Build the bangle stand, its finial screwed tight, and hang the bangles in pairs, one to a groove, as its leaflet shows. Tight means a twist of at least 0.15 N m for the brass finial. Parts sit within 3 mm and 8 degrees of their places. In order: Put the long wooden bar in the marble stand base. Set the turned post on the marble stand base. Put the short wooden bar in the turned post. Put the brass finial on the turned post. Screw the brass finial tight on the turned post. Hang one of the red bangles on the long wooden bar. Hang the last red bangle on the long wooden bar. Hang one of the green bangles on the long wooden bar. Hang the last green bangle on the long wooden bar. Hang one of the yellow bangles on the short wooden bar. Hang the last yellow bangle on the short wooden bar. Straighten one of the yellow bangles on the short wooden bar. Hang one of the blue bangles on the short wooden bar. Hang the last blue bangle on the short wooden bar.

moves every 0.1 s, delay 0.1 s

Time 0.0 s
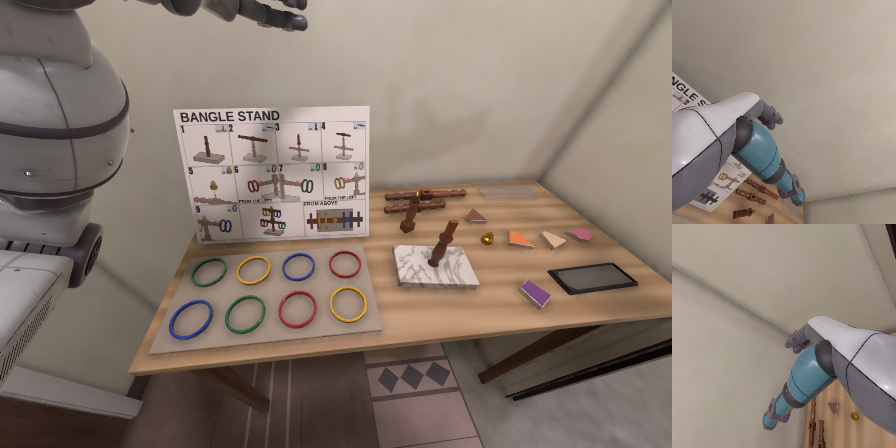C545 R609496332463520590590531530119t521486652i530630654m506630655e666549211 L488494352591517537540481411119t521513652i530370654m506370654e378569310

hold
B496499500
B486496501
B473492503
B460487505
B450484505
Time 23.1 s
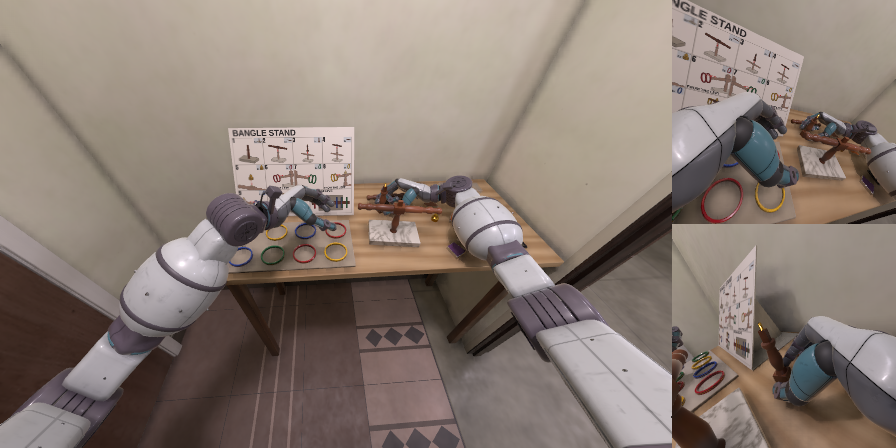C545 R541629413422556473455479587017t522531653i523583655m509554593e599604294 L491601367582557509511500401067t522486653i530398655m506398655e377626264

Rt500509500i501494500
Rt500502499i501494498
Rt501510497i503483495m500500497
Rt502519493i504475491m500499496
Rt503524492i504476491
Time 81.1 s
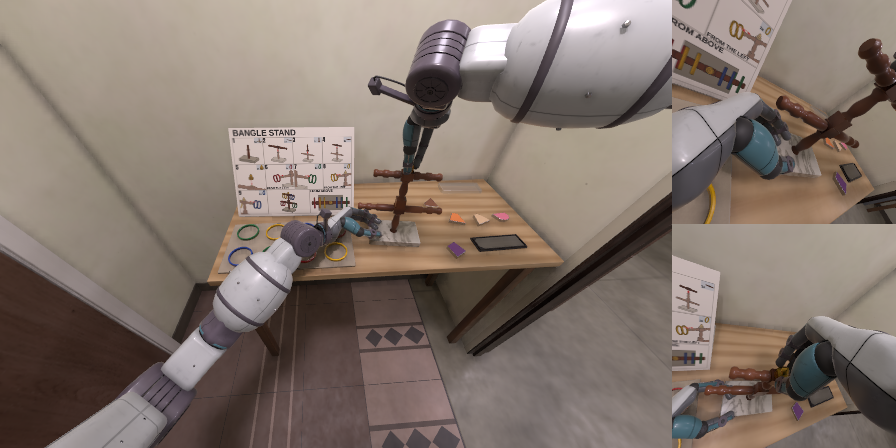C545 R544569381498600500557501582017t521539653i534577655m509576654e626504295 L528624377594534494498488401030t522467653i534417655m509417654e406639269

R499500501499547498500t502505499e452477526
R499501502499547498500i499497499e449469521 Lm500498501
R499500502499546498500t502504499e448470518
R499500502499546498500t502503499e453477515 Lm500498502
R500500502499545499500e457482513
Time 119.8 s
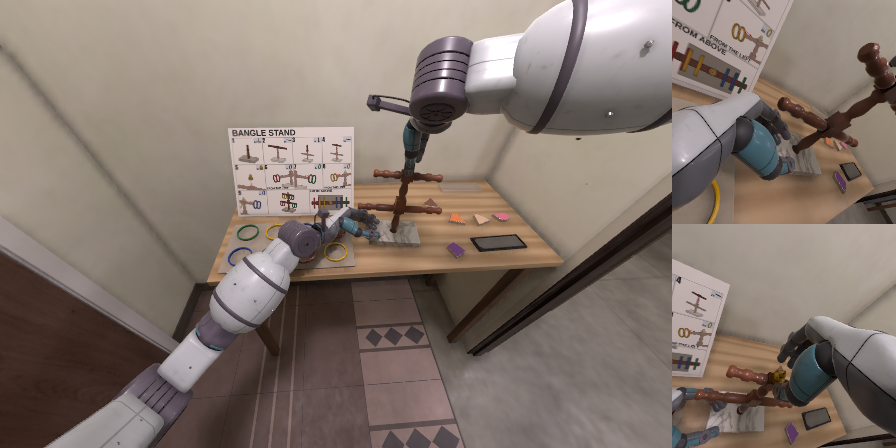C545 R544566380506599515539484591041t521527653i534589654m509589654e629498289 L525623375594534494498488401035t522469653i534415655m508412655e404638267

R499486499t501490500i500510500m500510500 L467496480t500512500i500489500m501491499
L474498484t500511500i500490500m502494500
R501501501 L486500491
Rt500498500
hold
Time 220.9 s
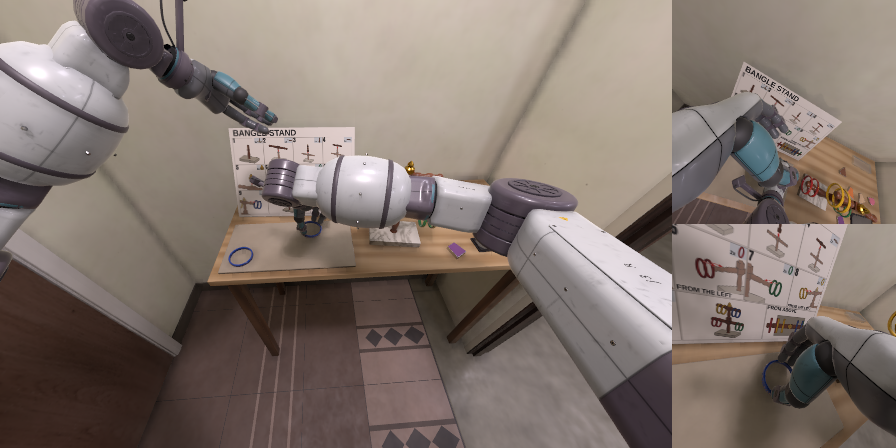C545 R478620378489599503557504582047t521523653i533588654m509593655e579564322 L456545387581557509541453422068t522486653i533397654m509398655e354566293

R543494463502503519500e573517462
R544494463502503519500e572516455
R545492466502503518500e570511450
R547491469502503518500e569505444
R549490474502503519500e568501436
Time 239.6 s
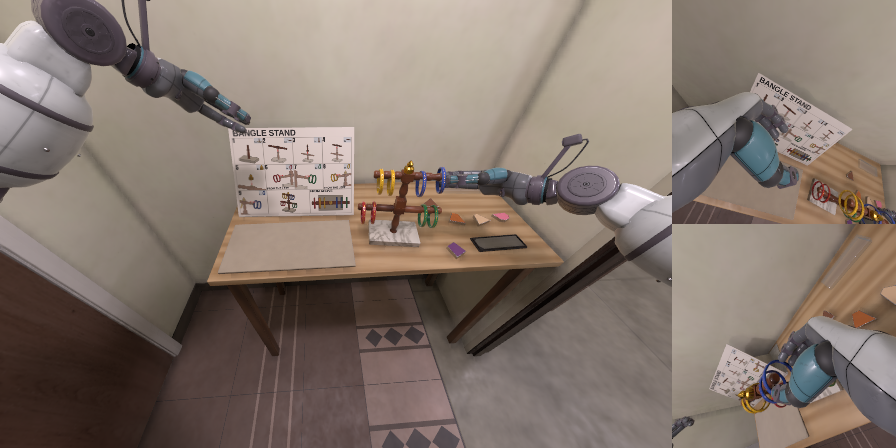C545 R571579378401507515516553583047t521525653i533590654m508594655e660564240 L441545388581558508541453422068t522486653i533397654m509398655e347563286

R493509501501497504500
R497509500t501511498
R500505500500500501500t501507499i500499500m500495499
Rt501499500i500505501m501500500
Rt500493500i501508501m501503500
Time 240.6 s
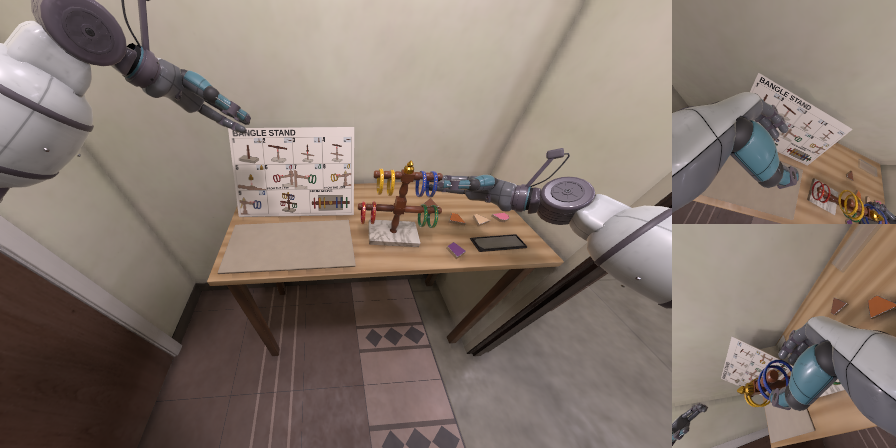C545 R567583379400499510507553584061t521517653i534598655m509599655e657571242 L441545388581558508541453422068t522486653i533397654m509398655e347563286

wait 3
R509499499500502498500t500498500i500504500m500502500
R517497498499504496500t500497500i500505500m500503500
R520494496498508492500t500497500m500503500
R519493494498511490500
R520496493498512489500
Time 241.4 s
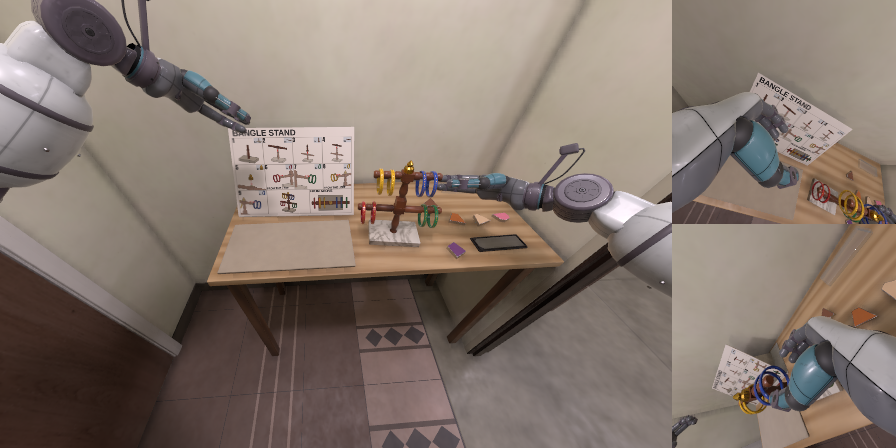C545 R574582378402507518519554582067t521515653i534602655m509602655e660565238 L441545388581558508541453422068t522486653i533397654m509398655e347563286

R520505495498511489500
R518524501499503495500e502495496
R514545506500494502500e495518507
R512555509501490506500
R512553509502491506500
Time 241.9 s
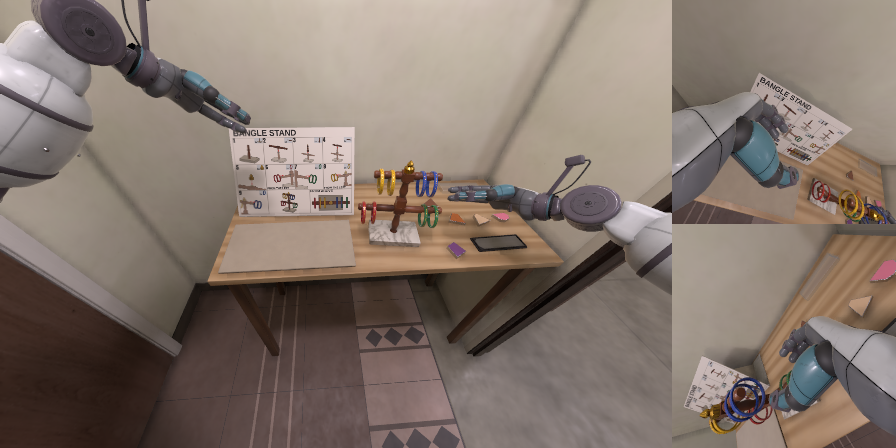C545 R583595378404516523528553580068t521514653i534602655m509602655e663559234 L441544388581558508541453422068t522486653i533397654m509398655e347563286

R506543506501493505500
R497530504501495503500
R489516503501497501500
R485507502
R489502501
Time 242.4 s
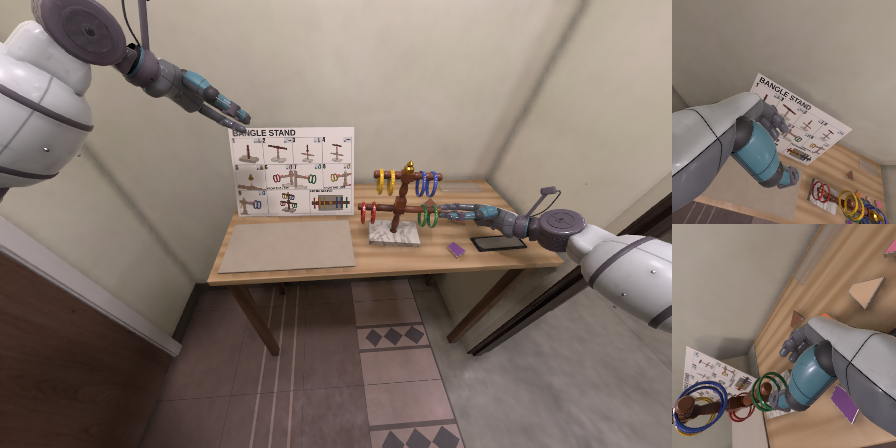C545 R582612381401509513515553584068t521514653i534602655m509602655e656577240 L441545388581558508541453422068t522486653i533397654m509398655e347563286

hold
hold
hold
hold
R497499502
R495498503
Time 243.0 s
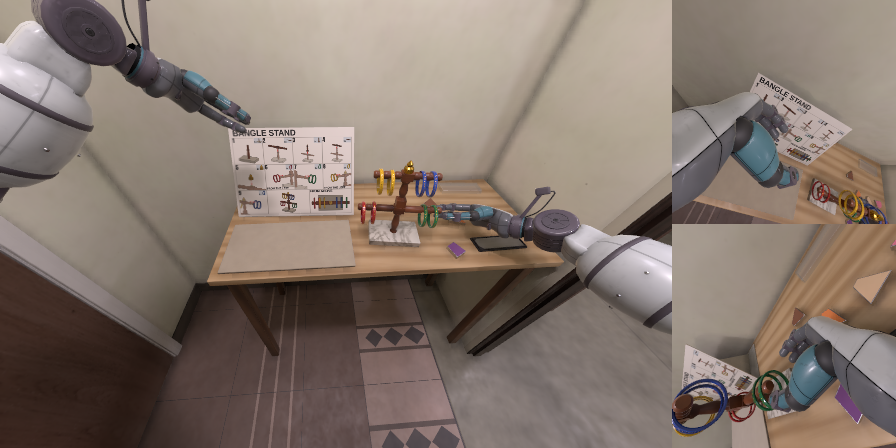C545 R580612381401509513516553584068t521514653i534602655m509602655e656577240 L441545388581558508541453422068t522486653i533397654m509398655e347563286

R496499504
R499500503
R500500502
hold
hold
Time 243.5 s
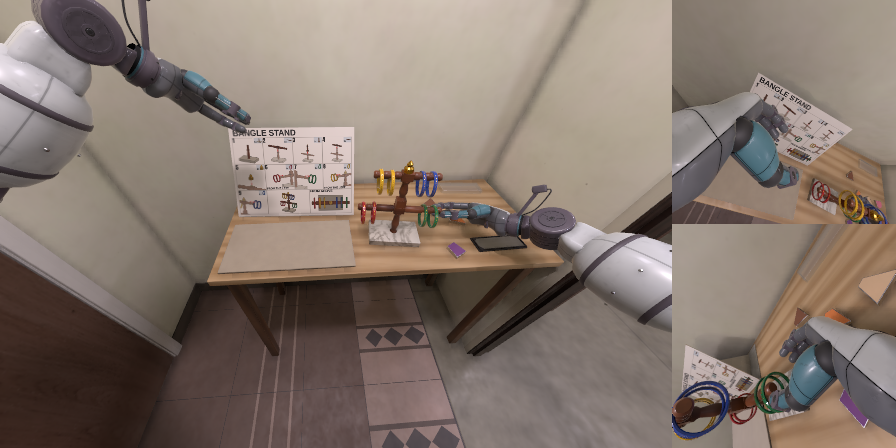C545 R579611382401509513516553584068t521514653i534602655m509602655e655578242 L441545388581558508541453422068t522486653i533397654m509398655e347563286

hold
hold
R500500501
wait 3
R500500501
hold
hold
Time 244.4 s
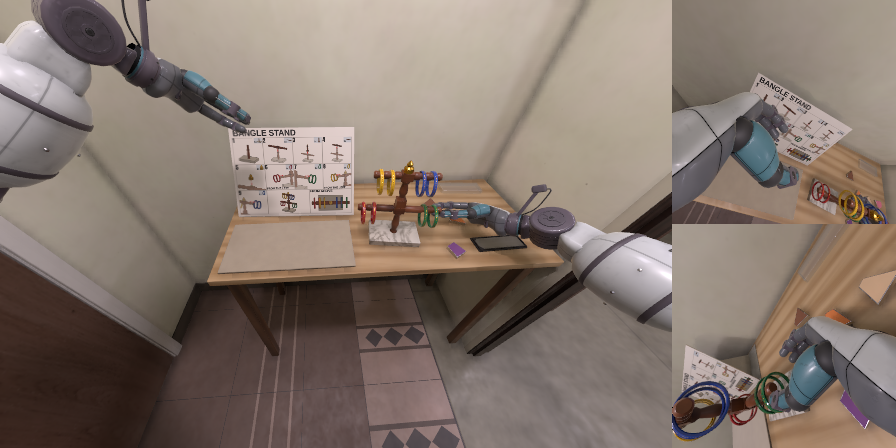C545 R579611383401509513516553584068t521514653i534602655m509602655e655578242 L441545388581558508541453422068t522486653i533397654m509398655e347563286

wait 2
R504500499
R509500497
R516500495
R520499493e506492491
R524495490499503497500
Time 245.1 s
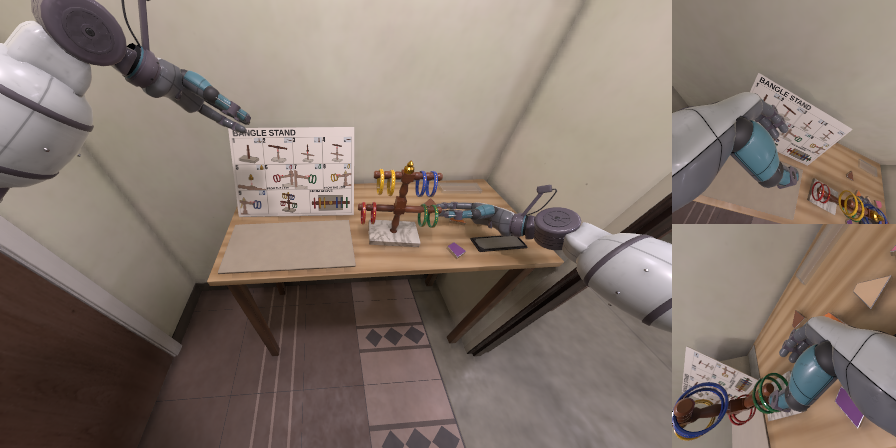C545 R583611382401509513516553584068t521514653i534602655m509602655e656577241 L441545388581558508541453422068t522486653i533397654m509398655e347563286

R526491487498507494500
R523487483497510491500
R520485482497511489500
R518483482497511488500
R517485482496511489500
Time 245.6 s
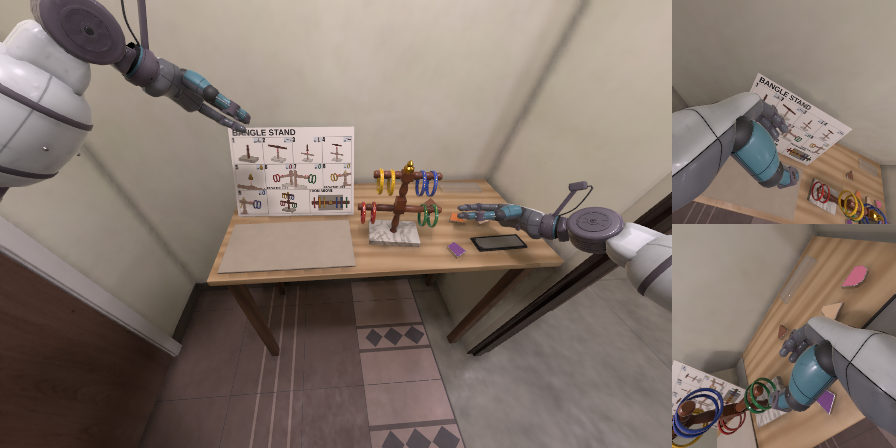C545 R596607375406522526533553578068t521514653i534602655m509602655e663561230 L441544388581558508541453422068t522486653i533397654m509398655e347563286

R515486485497510490500
R512489489498508492500
R507494494
R502499498499501499500
R500501501
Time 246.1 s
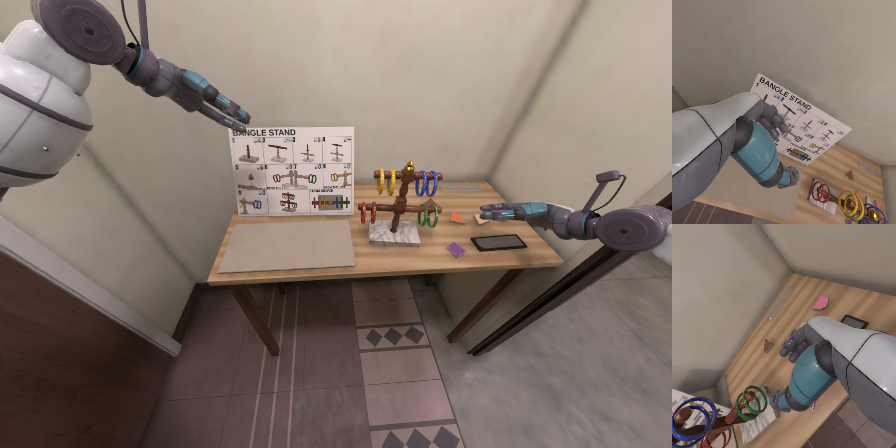C545 R603601368416537539553549569068t521514653i534602655m509602655e667548220 L441544388581558508541453422068t522486653i533397654m509398655e347563286

hold
hold
hold
R489490502501497502500
R478479505502495504500
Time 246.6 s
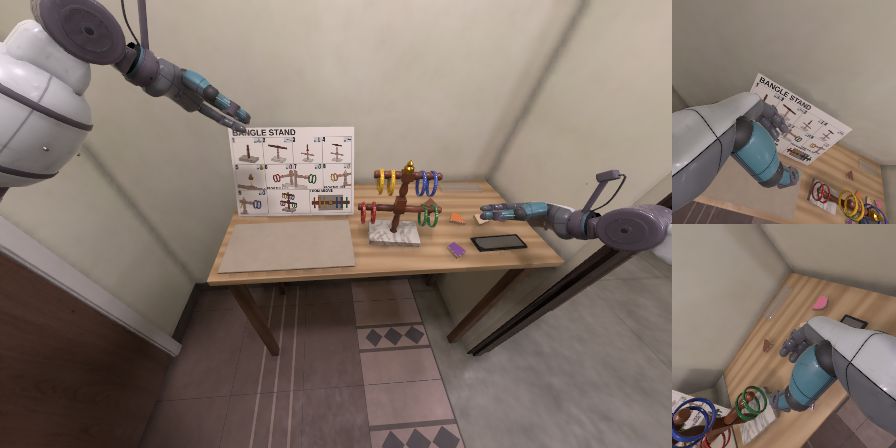C545 R603601368415537538553550569068t521514653i534602655m509602655e666548220 L441544388581558508541453422068t522486653i533397654m509398655e347563286

R471472507502494506500
R468469508502493507500
R467469508502492507500
R467469507502492507500
R469471507502492506500e496504519
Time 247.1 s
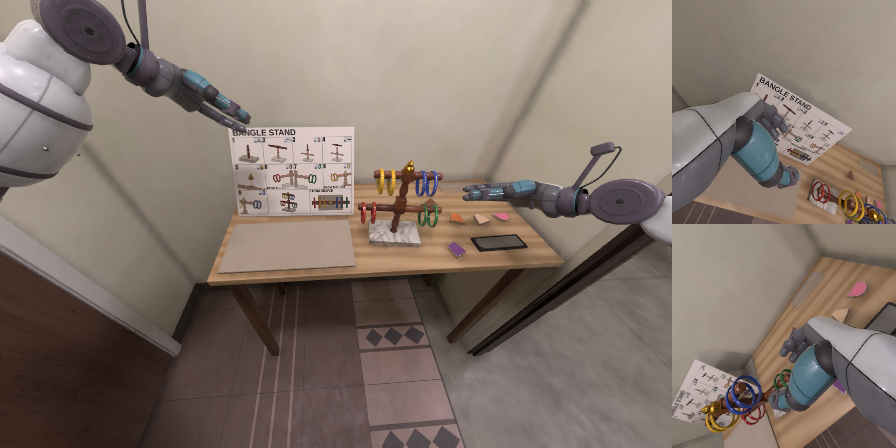C545 R586584372407525528538552577068t521514653i534602655m509602655e665551226 L441544388581558508541453422068t522486653i533397654m509398655e347563286

R471474506502493506500e496505517
R476481505502496504500
R480491503501498502500
R482495502
R484499501500499501500
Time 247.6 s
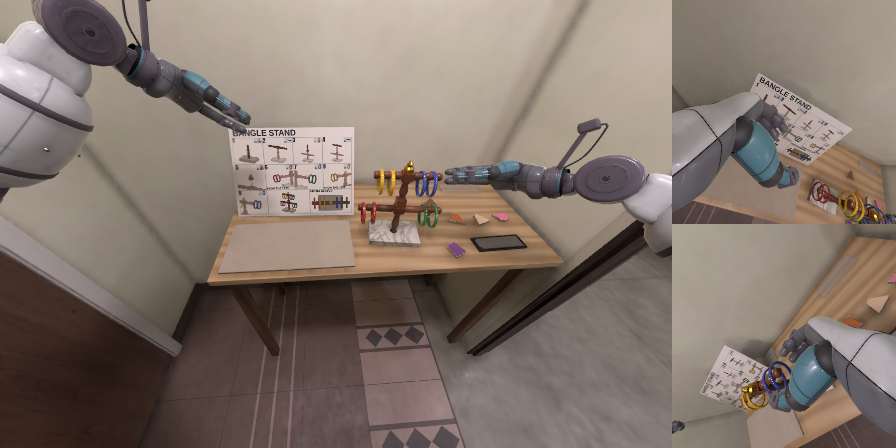C545 R572574374404518521527552581068t521514653i534602655m509602655e663554235 L441545388581558508541453422068t522486653i533397654m509398655e347563286

R491500500
hold
hold
hold
hold
R498500499
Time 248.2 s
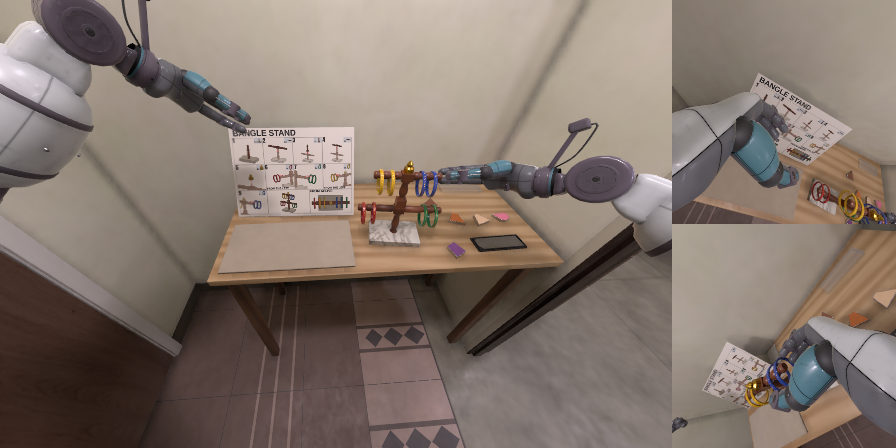C545 R569574374404517520526552581068t521514653i534602655m509602655e663555237 L441545388581558508541453422068t522486653i533397654m509398655e347563286

R496500497
R496500496
R497500496
R498500496
hold
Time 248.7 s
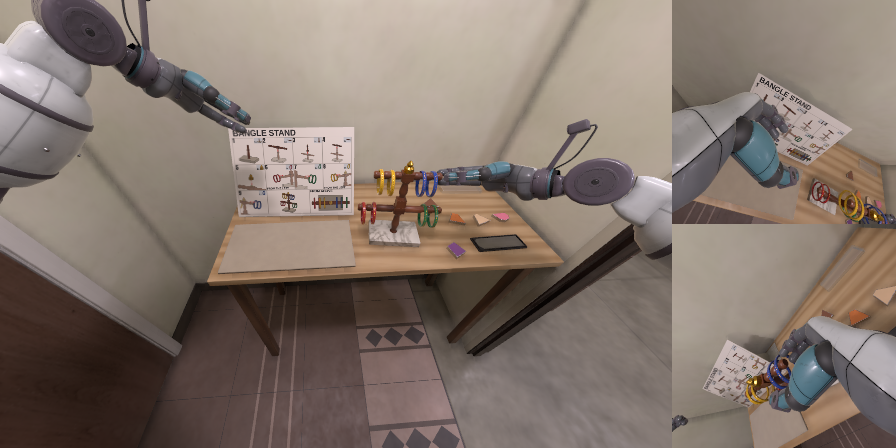C545 R567574372404518520526552581068t521514653i534602655m509602655e663555236 L441545388581558508541453422068t522486653i533397654m509398655e347563286

R500500499
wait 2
R501500499
hold
R500500499
hold
